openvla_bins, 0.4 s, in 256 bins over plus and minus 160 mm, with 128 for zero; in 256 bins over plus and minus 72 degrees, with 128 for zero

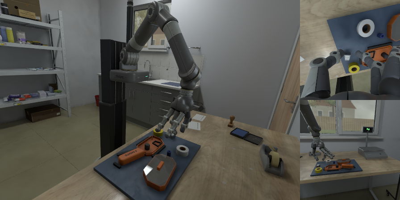R 144 147 707, -13 97 21, -75 4 -66, 33, tips 0 -30 176, 30 122 160, 0 27 178, -30 121 160. Base. Camera 406, 7 -96 -27

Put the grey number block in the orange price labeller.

110 119 155 129 119 126 57 128 128 128 128 127 129 128 128 128 128 128 128 128 128 128
